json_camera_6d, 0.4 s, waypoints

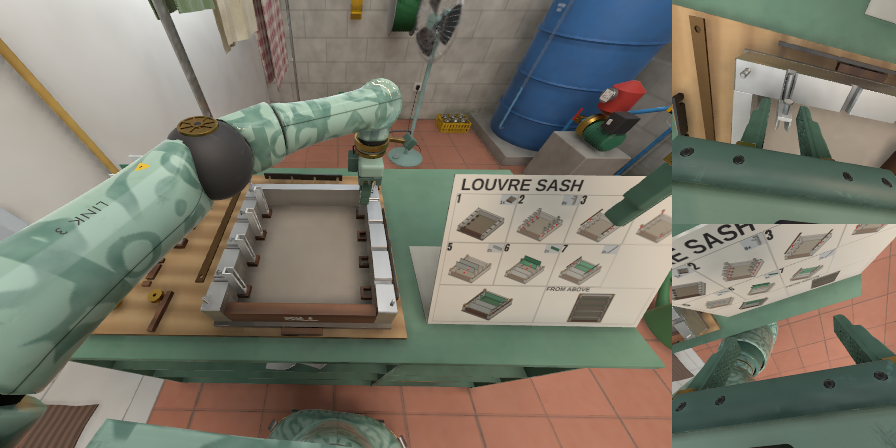R 388 -8 253, 1 65 76, 99 7 -7, 110. L 70 -75 560, -1 64 77, -1 76 -64, 32. Base. Head 5 50. Camera 1246, 0 -64 -77
{"right": {"position": [0.388, -0.008, 0.253], "rotation": [0.101, -0.757, 0.646, 0.995, 0.073, -0.070], "gripper": 0.110}, "left": {"position": [0.070, -0.075, 0.560], "rotation": [1.000, 0.015, -0.003, -0.013, 0.765, -0.644], "gripper": 0.032}, "base": [0.000, 0.000, 0.000], "head": [0.094, 0.871]}

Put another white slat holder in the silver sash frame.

{"right": {"position": [0.388, -0.008, 0.253], "rotation": [0.094, -0.762, 0.640, 0.996, 0.072, -0.061], "gripper": 0.110}, "left": {"position": [0.050, -0.099, 0.529], "rotation": [1.000, 0.006, -0.006, -0.008, 0.765, -0.644], "gripper": 0.032}, "base": [0.000, 0.000, 0.000], "head": [0.094, 0.871]}
